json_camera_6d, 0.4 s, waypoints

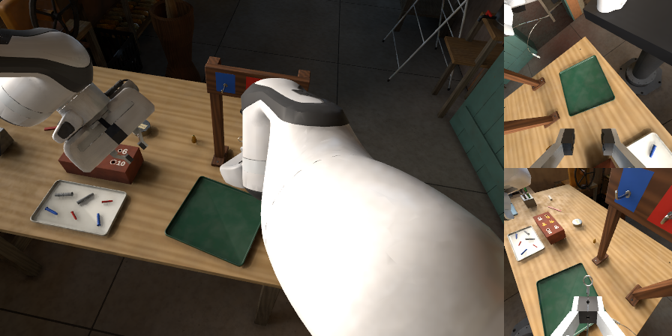R -7 -44 691, -55 -16 82, 75 -52 40, 0. L -261 -38 692, 57 66 48, -65 72 -21, 30. Camera 822, 4 -60 -80
{"right": {"position": [-0.007, -0.044, 0.691], "rotation": [-0.365, -0.837, -0.407, 0.752, -0.523, 0.401], "gripper": 0.000}, "left": {"position": [-0.261, -0.038, 0.692], "rotation": [0.493, 0.195, -0.848, -0.655, 0.725, -0.214], "gripper": 0.030}}

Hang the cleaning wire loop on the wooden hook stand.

{"right": {"position": [0.051, -0.090, 0.683], "rotation": [-0.186, -0.841, -0.507, 0.869, -0.382, 0.315], "gripper": 0.000}, "left": {"position": [-0.264, -0.039, 0.691], "rotation": [0.493, 0.193, -0.848, -0.657, 0.722, -0.218], "gripper": 0.030}}
